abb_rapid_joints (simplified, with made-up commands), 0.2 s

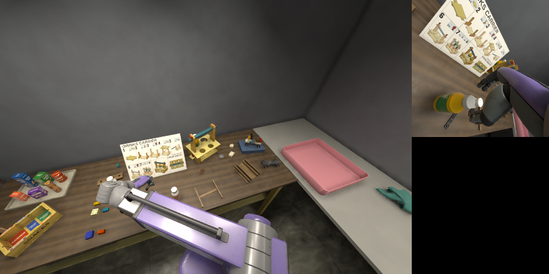R joints -51 88 55 -41 -95 68, 463 323 196, -14 -32 -94, 91 -42 0, 52, tips 15 14 122, 23 81 123, 7 81 122, -8 31 78, -18 32 70. Torso joints 691. Base. Camera 35 147 897, 70 -23 -67, -31 -95 0
MoveAbsJ [-51.4,87.7,55.4,-41.0,-95.1,68.2], v10, fine, tool0;
g_MoveTo 52.2;
Set_thumb [14.8,13.8,121.8];
Set_index [23.3,80.6,122.6];
Set_middle [6.5,81.4,122.4];
Set_ring [-8.3,31.1,78.4];
Set_little [-18.0,31.9,70.4];
Set_torso [690.6];
Set_base [0.0,0.0,0.0];

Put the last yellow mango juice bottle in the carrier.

MoveAbsJ [-51.2,86.1,51.5,-40.9,-93.8,69.1], v80, fine, tool0;
Set_thumb [14.8,13.6,121.8];
Set_index [23.3,80.8,122.6];
Set_middle [6.5,81.6,122.4];
Set_ring [-8.3,31.0,77.9];
Set_little [-17.8,32.0,70.8];
Set_base [0.0,-0.1,0.0];
